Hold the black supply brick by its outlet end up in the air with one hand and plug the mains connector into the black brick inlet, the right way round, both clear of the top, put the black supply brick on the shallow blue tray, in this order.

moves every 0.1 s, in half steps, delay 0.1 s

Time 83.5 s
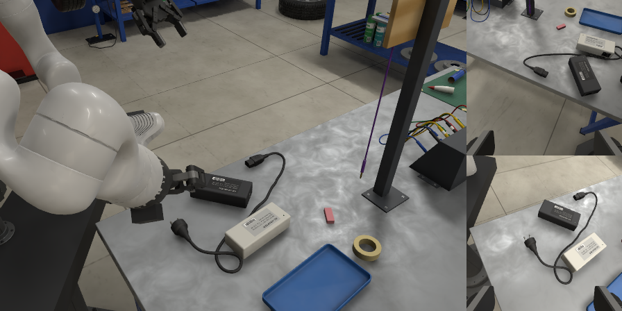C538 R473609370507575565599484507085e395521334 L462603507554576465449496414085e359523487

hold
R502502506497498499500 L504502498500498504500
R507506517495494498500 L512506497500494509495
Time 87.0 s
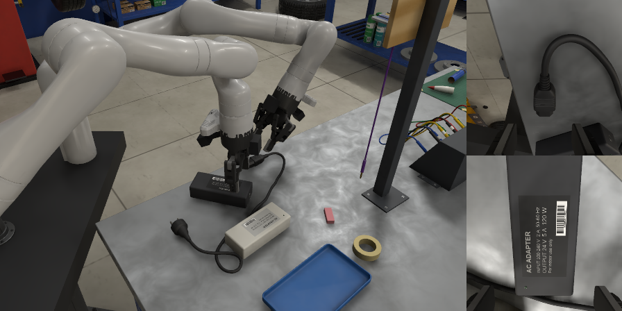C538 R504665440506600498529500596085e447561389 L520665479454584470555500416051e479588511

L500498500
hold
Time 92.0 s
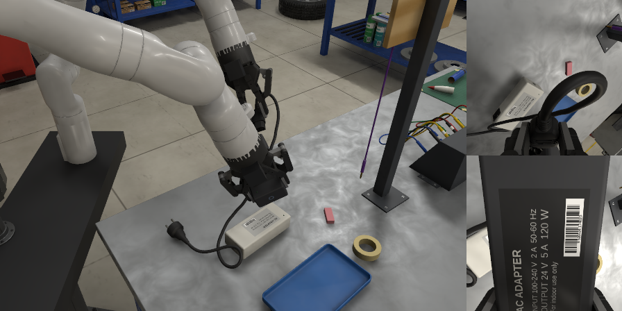C538 R519637400542589519590456507064e420530359 L514622445541585466590456496026e414525500

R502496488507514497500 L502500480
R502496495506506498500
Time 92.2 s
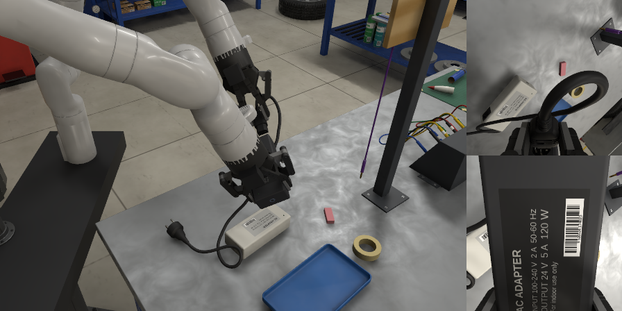C538 R519637399544588518589455502064e419529359 L514622443543584467589454499026e414525499

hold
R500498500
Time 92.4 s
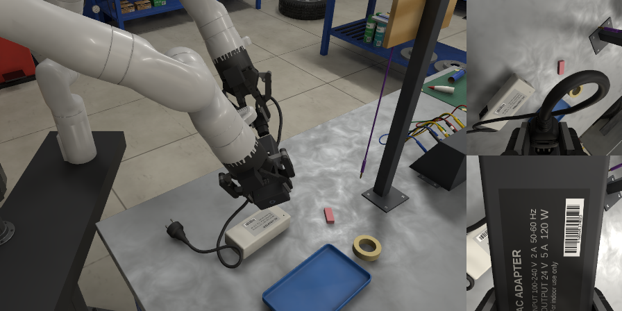C538 R519637398545587519589455500064e419529359 L515622442543584468589454499026e414525498

hold
hold
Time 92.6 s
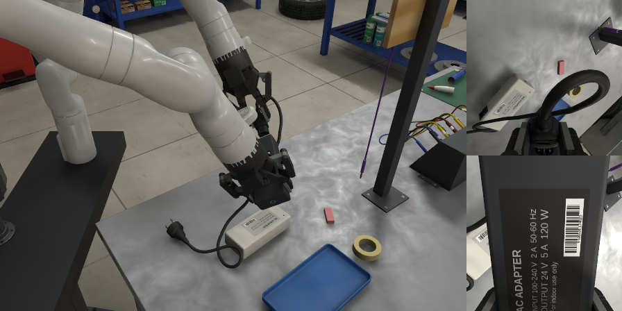C538 R519637398544588519589455500064e419529359 L515622442543584467589454499026e414525499

R498496501502502499500 L501504493493500499500
L503508486487502499500
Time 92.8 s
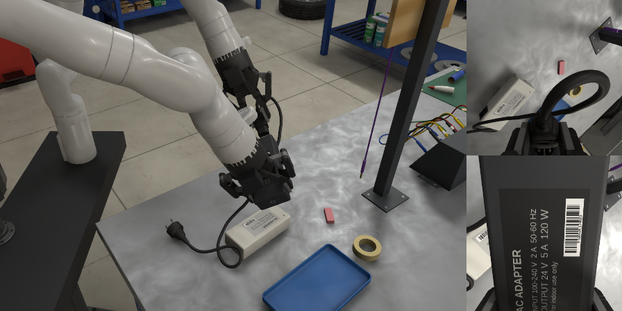C538 R519637398545587519589455499064e419529359 L515622441543583466589454500026e414525499

L502510484485504500500
L503508486485506500500
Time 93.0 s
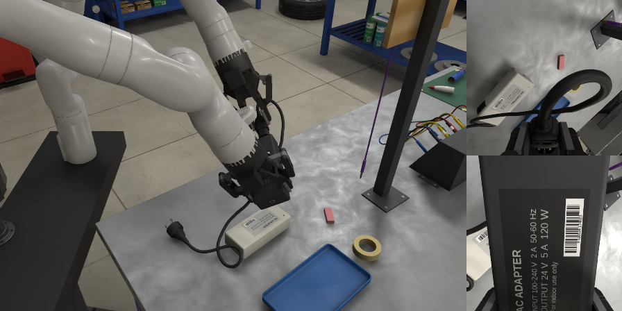C538 R519637398545587519589454499064e418529359 L515623440542582461589454501026e416526501

R500498500 L502502490
L501500497
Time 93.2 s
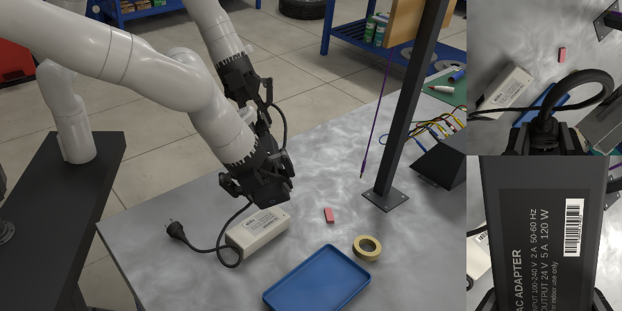C538 R519637398545587519589454499064e418529359 L515624438542580457589454501026e417526503

hold
hold
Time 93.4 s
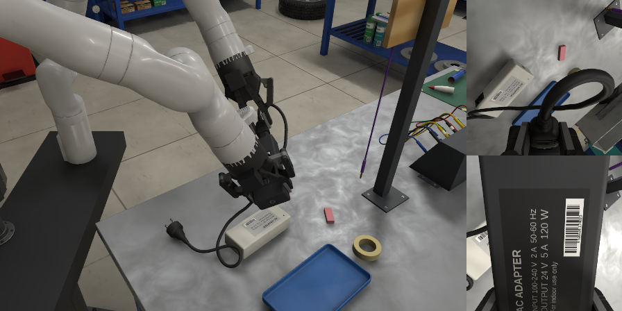C538 R519637398545587519589454499064e418529359 L515624438542580457589454501026e417526503

hold
L502498499
L503498497500502500500
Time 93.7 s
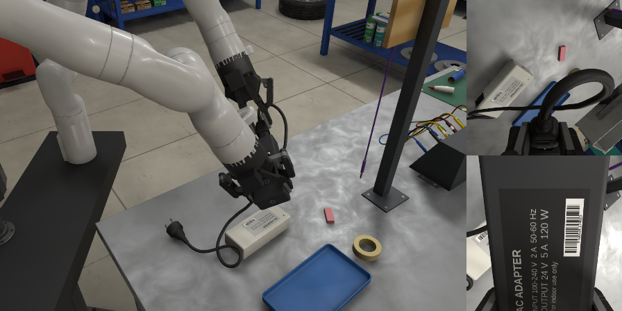C538 R519637398545587519589454499064e418529359 L515624438542580457589454501026e417526503

hold
L501502497
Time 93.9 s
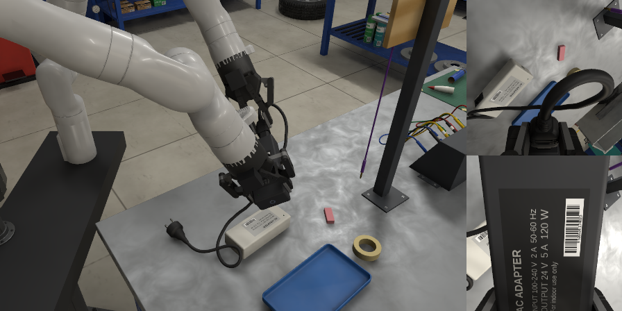C538 R519637398545587519589454499064e418529359 L516624438541580456589454500026e418526503

L500500496
L501502493
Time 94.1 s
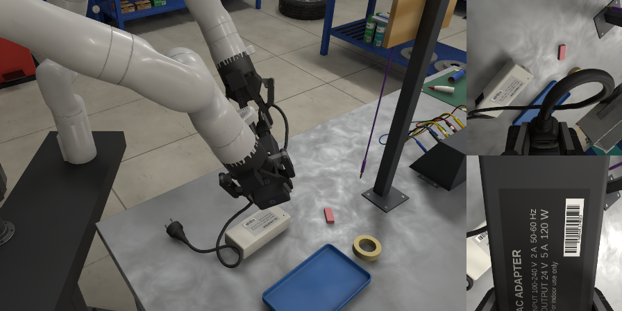C538 R519637398545587519589454499064e418529359 L516624438541580456589454500026e418526503

R499496503 L500500491
R498496505502498499500 L500502489
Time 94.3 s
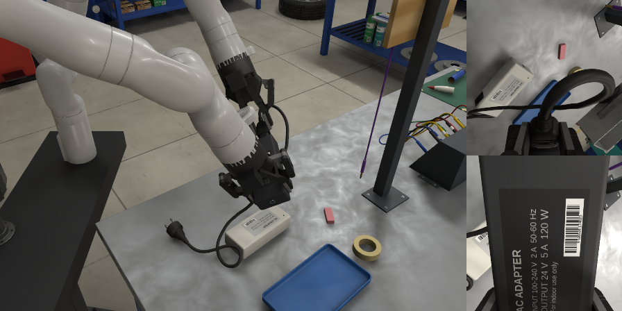C538 R519637398545587519589454499064e418529359 L516624437541580456589454500026e418527502

R498494510 L497502484500502500500
R496494515504496498500 L498504479498502501500
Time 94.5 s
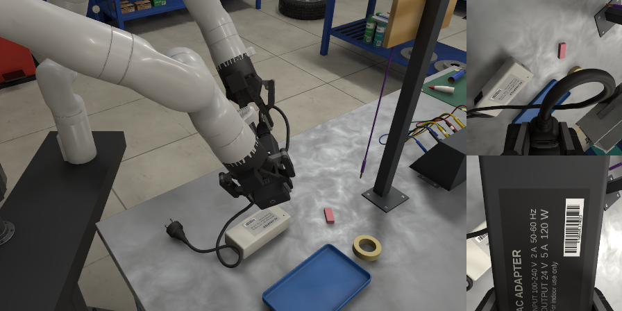C538 R519637398545587518589454499064e418529359 L516624436541580457589454500026e419527501

R494490522 L495504474
R491488530504494498500 L494506466496504502500
